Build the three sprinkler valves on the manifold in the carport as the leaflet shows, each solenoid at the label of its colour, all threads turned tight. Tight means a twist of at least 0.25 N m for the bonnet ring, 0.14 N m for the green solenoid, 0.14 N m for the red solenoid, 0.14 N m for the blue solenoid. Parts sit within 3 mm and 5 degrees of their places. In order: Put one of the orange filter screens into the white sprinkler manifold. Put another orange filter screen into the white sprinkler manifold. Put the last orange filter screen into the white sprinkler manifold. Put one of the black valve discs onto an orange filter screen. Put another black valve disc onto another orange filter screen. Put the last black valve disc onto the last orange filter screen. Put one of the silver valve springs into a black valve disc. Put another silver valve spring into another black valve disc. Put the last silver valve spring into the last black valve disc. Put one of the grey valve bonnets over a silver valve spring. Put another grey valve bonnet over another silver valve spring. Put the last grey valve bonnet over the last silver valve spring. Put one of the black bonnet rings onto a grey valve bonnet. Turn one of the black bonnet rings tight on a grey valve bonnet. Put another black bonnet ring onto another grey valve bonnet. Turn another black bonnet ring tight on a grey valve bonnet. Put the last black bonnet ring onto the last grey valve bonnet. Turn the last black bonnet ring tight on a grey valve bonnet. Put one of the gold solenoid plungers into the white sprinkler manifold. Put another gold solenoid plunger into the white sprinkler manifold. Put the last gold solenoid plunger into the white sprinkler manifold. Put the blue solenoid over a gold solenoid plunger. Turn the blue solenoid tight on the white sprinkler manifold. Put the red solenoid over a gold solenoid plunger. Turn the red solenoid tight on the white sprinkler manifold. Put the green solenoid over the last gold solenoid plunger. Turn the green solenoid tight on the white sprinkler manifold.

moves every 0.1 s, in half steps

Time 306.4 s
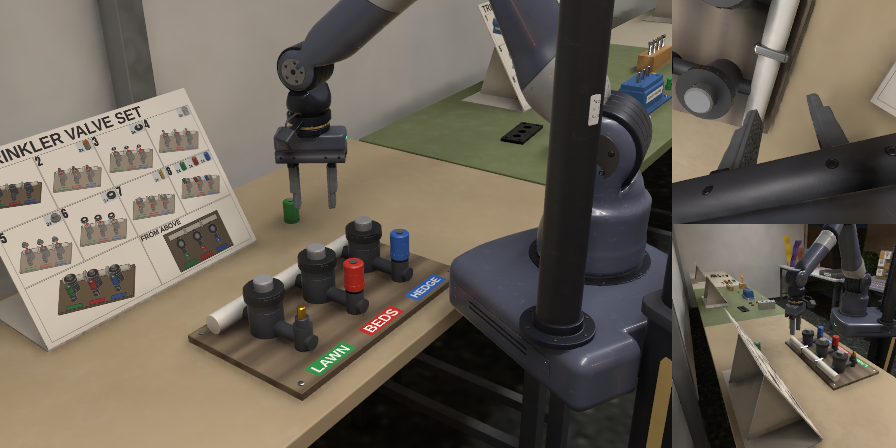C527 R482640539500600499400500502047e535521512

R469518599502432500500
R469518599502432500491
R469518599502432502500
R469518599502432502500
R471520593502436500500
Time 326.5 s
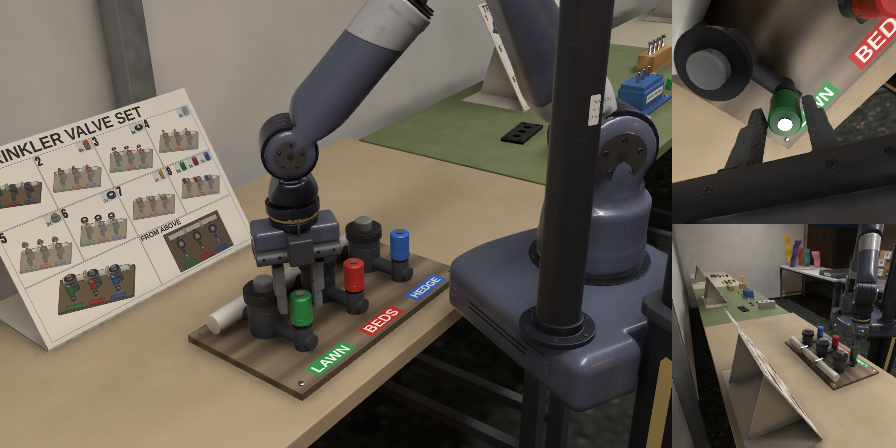C527 R480647472500600500597500524035e531520480

hold
R500500502
R500500502500508500500
R500500502500546500500
R500500502500588500500
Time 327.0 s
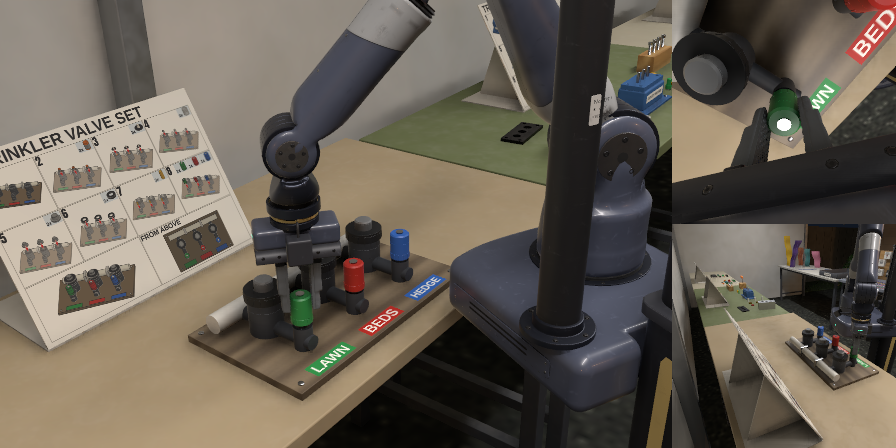C527 R481647472500600500600500509030e531520480

R500500500500606500500
R500500500500612500500
R500500502498610500500
R500500502498610500500
R500500502500612500500
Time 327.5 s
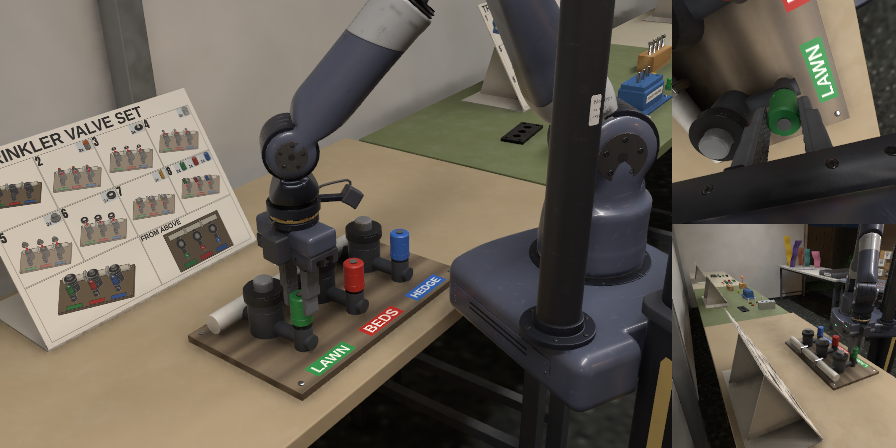C527 R481647472500600500560500420030e531520480

R498500502500614502500
R498500502500610502500
R498500502500612502500
R498500502500612502500
R498500502500614502500
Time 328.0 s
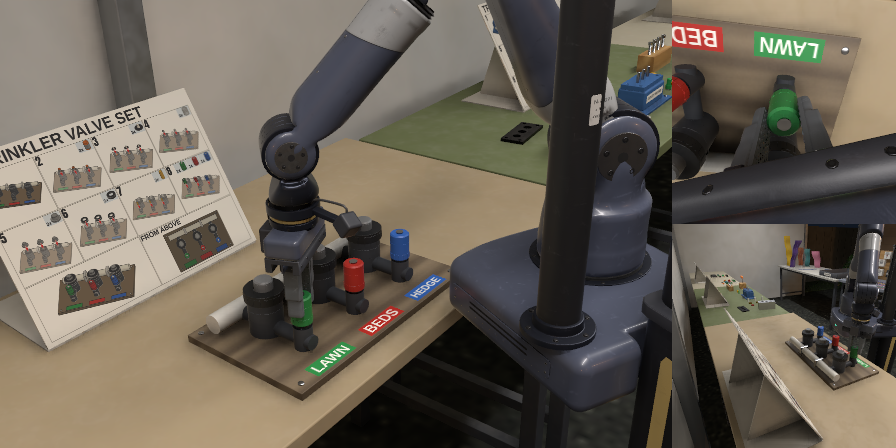C527 R481647472501600500462500408030e530520480

R498500502500614502500
R498500502500612502500
R500500502500612502500
R500500502500612502500
R500500502500612502500
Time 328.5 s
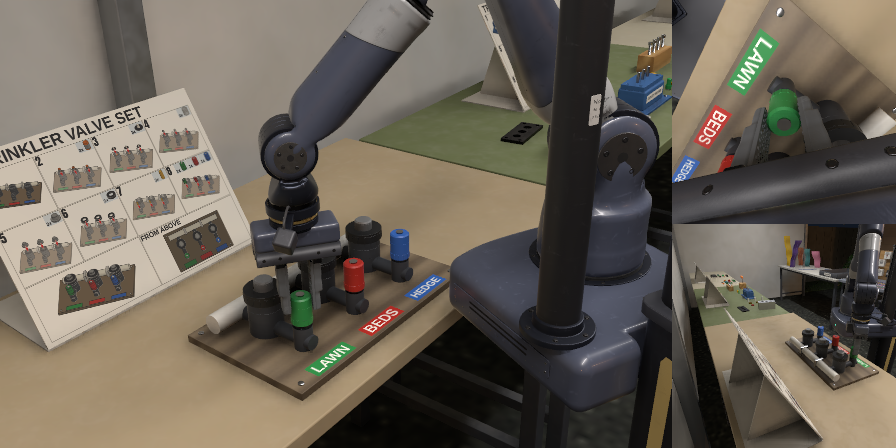C527 R481647472501600500401501488030e530520480

R500500502500612502500
R500500502500610502500
R500500502500610502500
R500500502500610502500
R500500502500600502500
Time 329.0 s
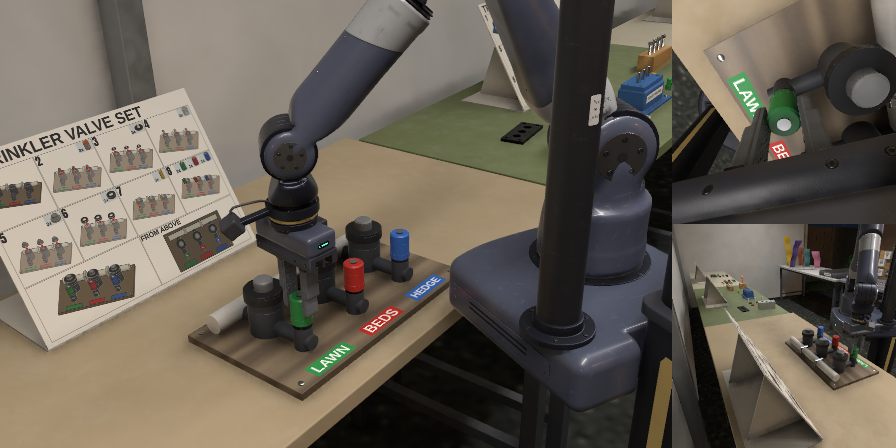C527 R480647472501600500440501580030e530520480

R500500502502564502500
R500500502502524502500
hold
hold
R500498502500498500510
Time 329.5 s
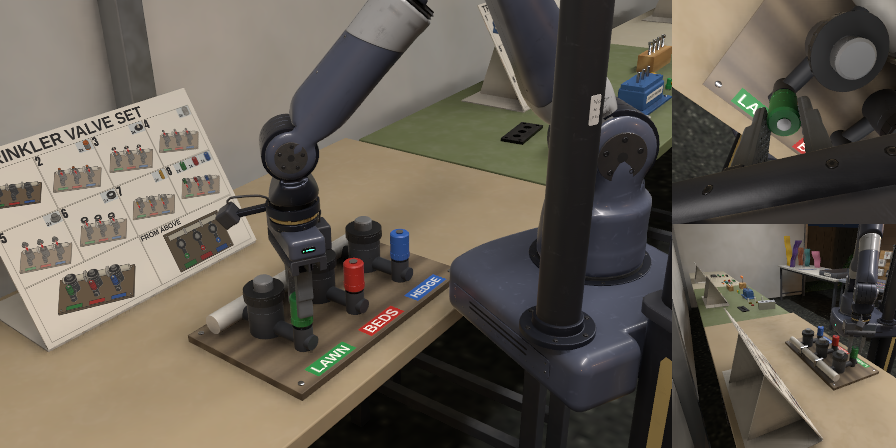C527 R480647472500600500465500594030e530520480

R500498502500498500508
R502500502
hold
R502500500500496502500
R502498500500472502500
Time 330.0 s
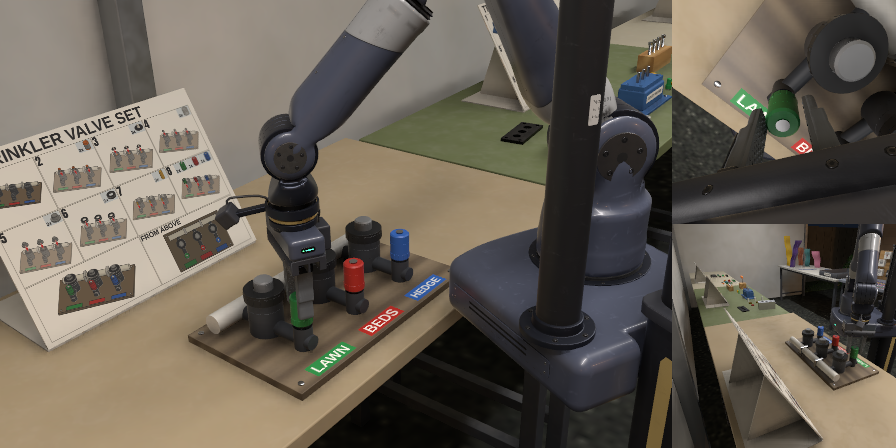C527 R480647472500600500464500593038e530520480

R502498500502442500500
R502498500502414500500
R502500500500398500500
R502500502500390500500
R502500502500390500500
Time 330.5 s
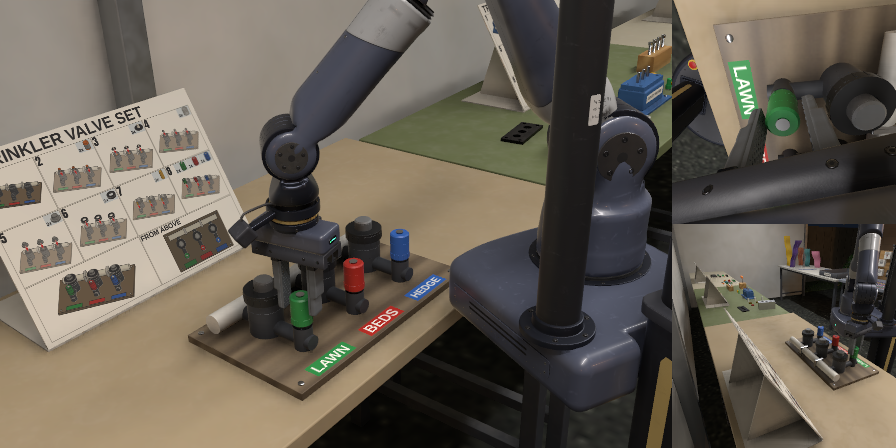C527 R480647472500600500408500538038e530520480

R502498500500392500500
R502498500502390500500
R502498500502388500500
R502500500500390500500
R502500500500390498500
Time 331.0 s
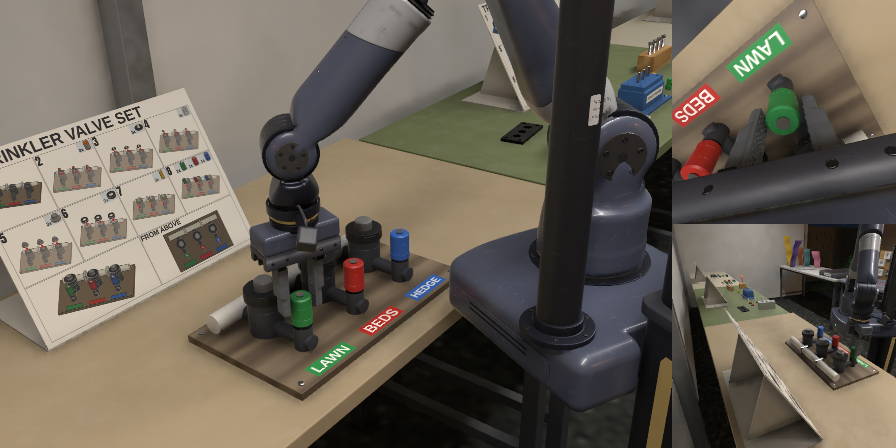C527 R480647472500600500420500440038e531520480

R502500502502390500500
R502498500500390500500
R502498500500390500500
R500498500500390500500
R502498502502392500500
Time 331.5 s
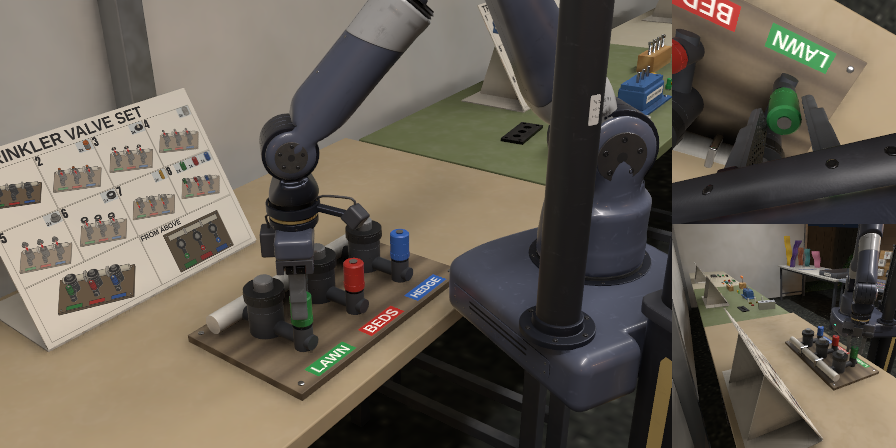C527 R480647472500600500512500401038e530520480

R502500502502390500500
R502500500500390500500
R502500500500388500500
R502498500500390500500
R502498500502390500500
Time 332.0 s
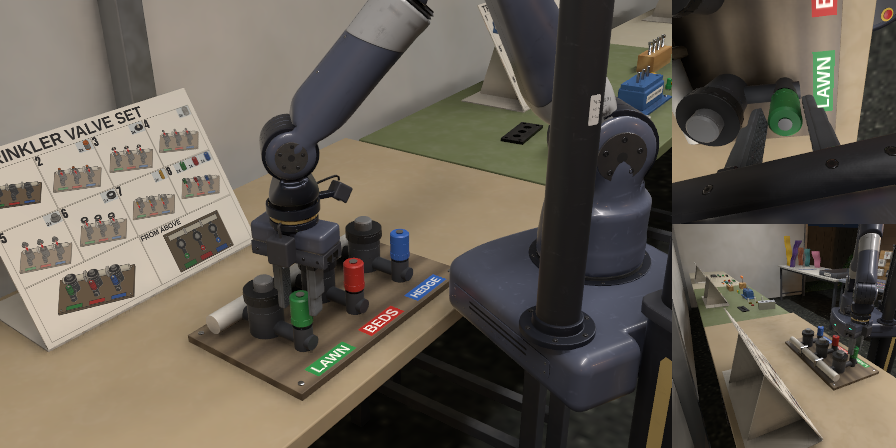C527 R480647472500600500592500461038e530520480

R500498500502394500500
R502500500500410500500
R502500502500428500500
R502498502500460500500
R502498500500486500500
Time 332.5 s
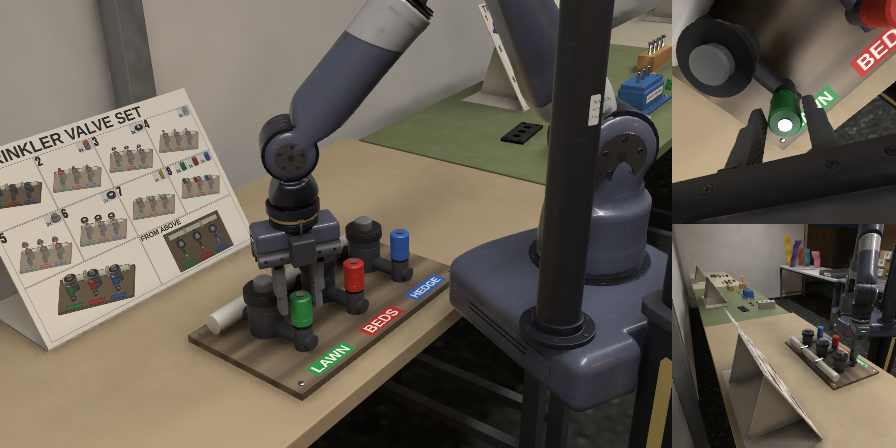C527 R480647472500600500594500533038e530520480

hold
R502500500500500500484
hold
hold
hold
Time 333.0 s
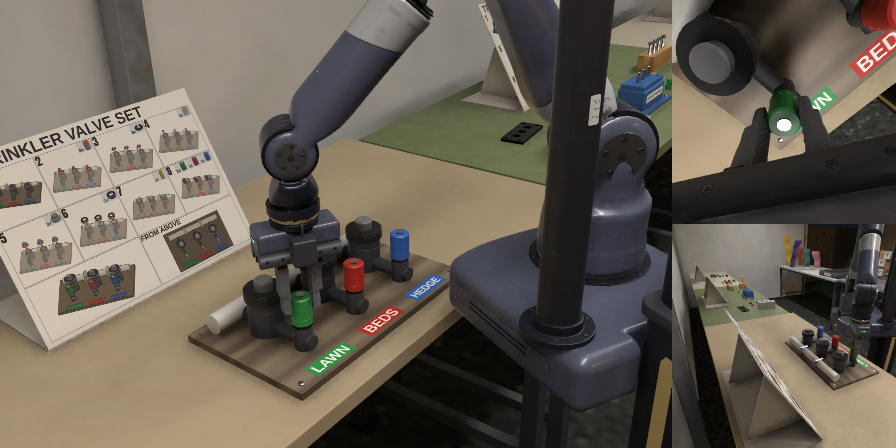C527 R481647472500600500594500534030e530520480

hold
hold
R500498500500544502500
R500498500500590502500
R500498500500606502500
R498498500500608502500
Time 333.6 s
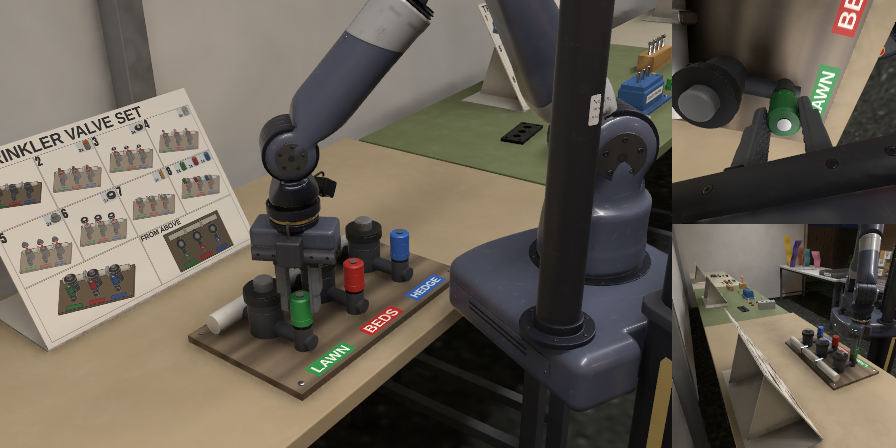C527 R481647472500600500596500471030e530520480

R498498500500610502500
R498498500500610502500
R498498500500610502500
R498498502500610502500
R498498502500610502500
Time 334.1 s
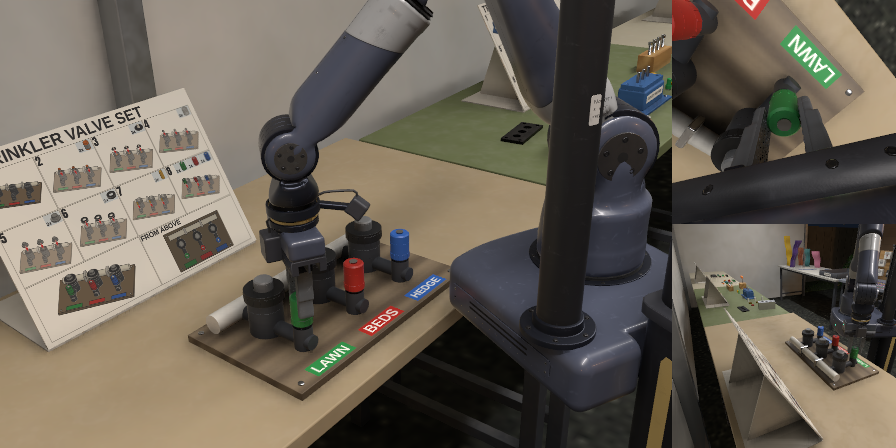C527 R481647472501600500524500403030e530521480

R498498502500610502500
R498498502500612502500
R498498502500612502500
R498498502500610502500
R498498502500610502500
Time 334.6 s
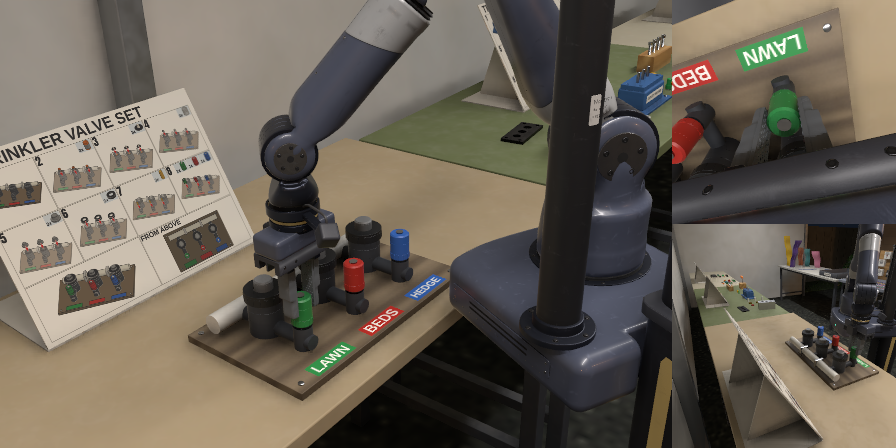C527 R481647472501600500428500431030e530521480

R498498502500610502500
R498498502500612502500
R498498504500610502500
R498498504500610502500
R500498504502610502500
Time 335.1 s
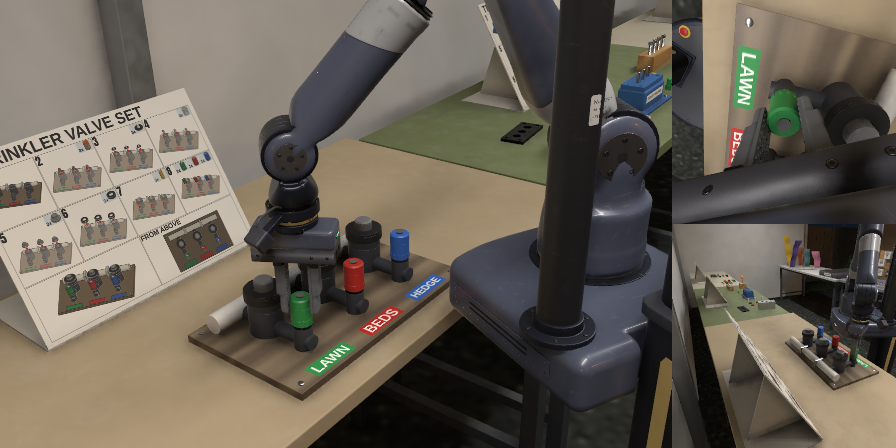C527 R481647471501600500404501528030e530521480

R500498504502602502500
R500498504500568502500
R500498502500534502500
R500498502502520502500
R500498502502516500500
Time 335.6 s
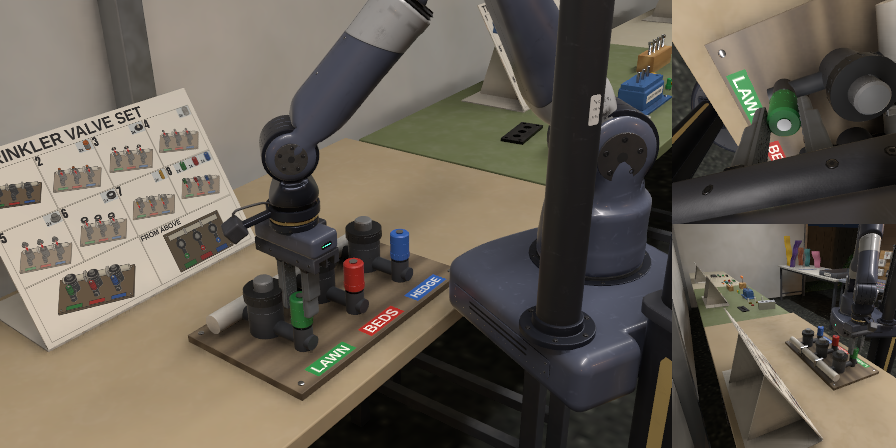C527 R480647472500600500427500568030e530521480

R500498502500512500500
R500498502500508502500
R500498502500506502500
R500498502500506500500
R500498502500506500500
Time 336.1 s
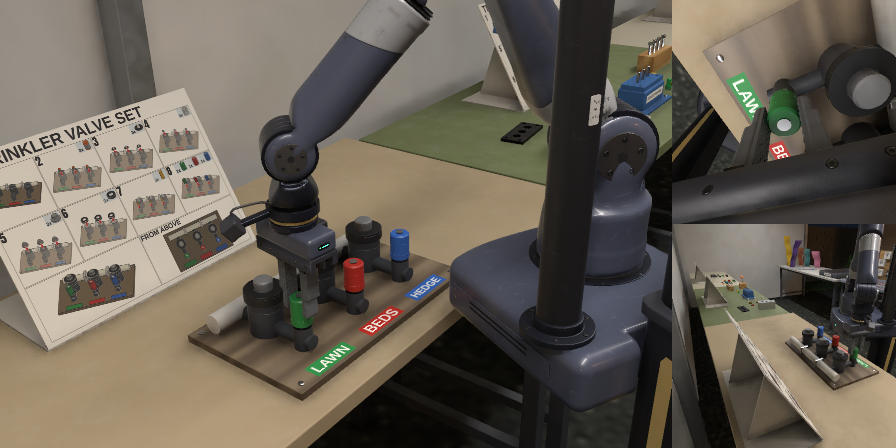C527 R480647472500600500432500573030e530521480

R500498502500506502500
R500498502500506502500
R500498502500506500500
R500498502500506500500
R500498502500506502500
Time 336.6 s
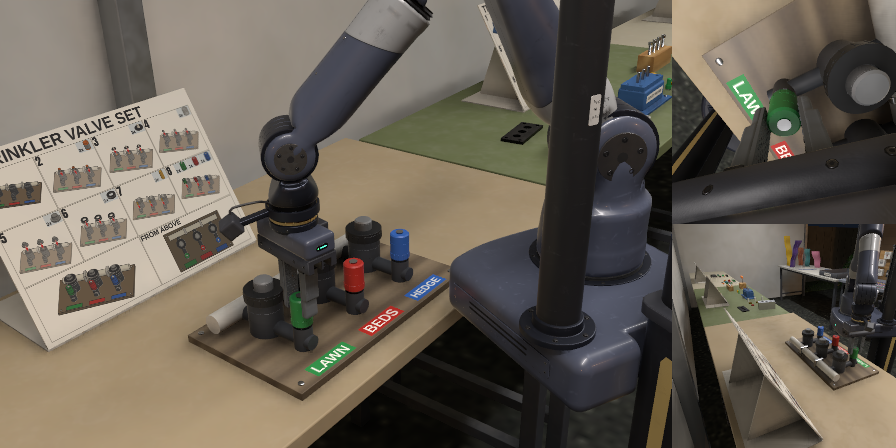C527 R480647472500600500436500576030e530521480

R500498502500506502500
R500498502502506500500
R500498502502506500500
R500498502500506502500
R500498502500506502500
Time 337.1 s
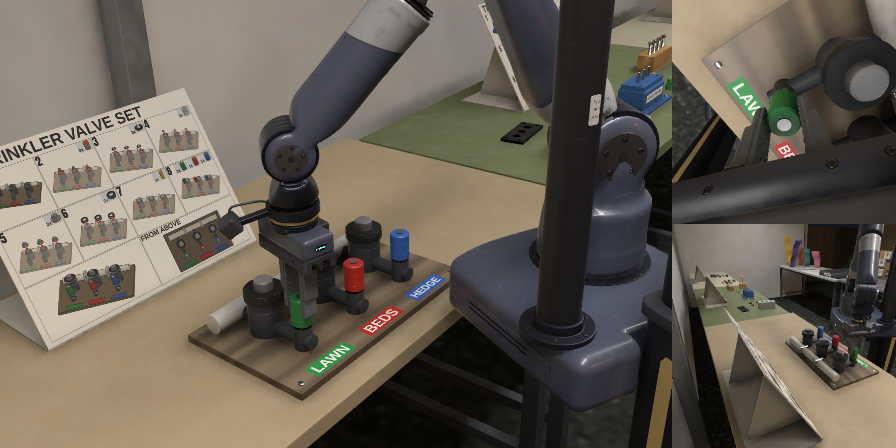C527 R480647472500600500439500580030e530521480

R500498502500506502500
R500498502500506500500
R502498500500500500500
hold
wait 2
R502498502500498500490
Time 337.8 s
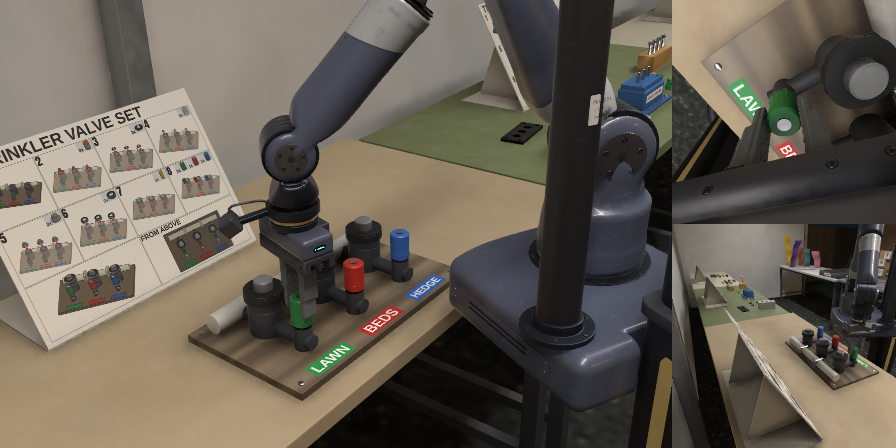C527 R480647472500600500441500581030e530521480

R502498502500498500510
R502498500500498500508
hold
R502500500
hold
R502488502
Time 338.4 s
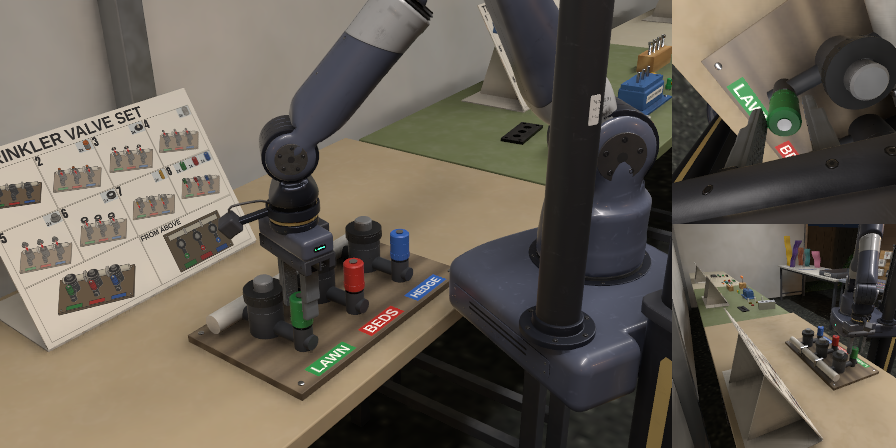C527 R480647472500600500440500580038e530521480

R502470502
R502446500
R502426500
R502418500
R502420500500500500520
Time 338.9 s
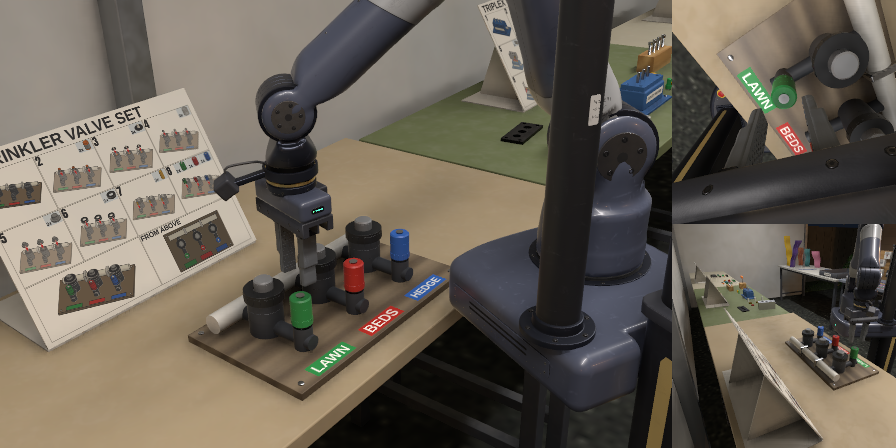C527 R480632472500600500440500580038e541514481

R502440500
R502460502
R502482502500500500500
R502494500
hold
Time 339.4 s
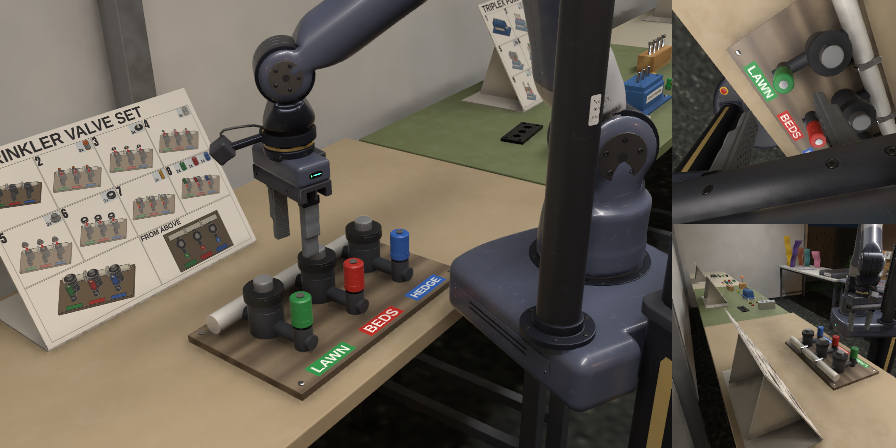C527 R480623472500600500440500580058e546512482

hold
hold
hold
hold
hold
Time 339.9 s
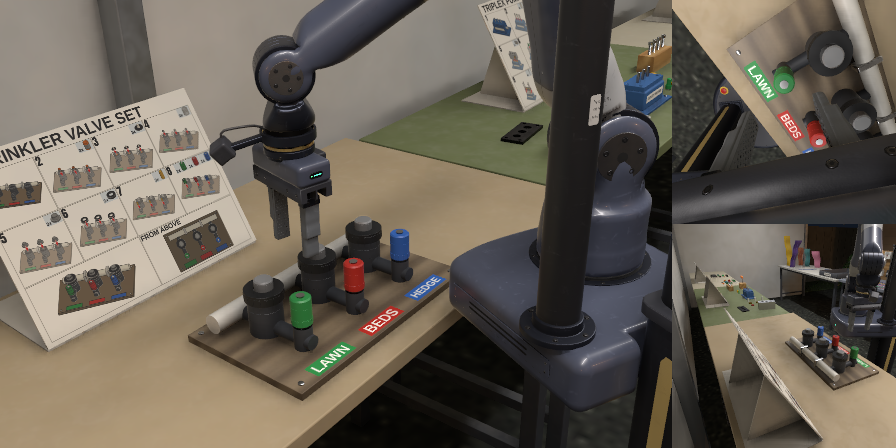C527 R480623472500600500440500580058e546512482

hold
hold
hold
hold
hold
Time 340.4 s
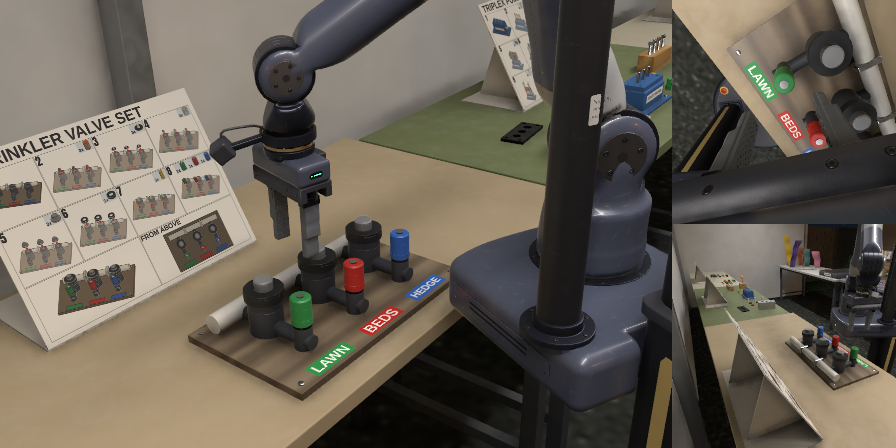C527 R480623472500600500440500580058e546512482

done
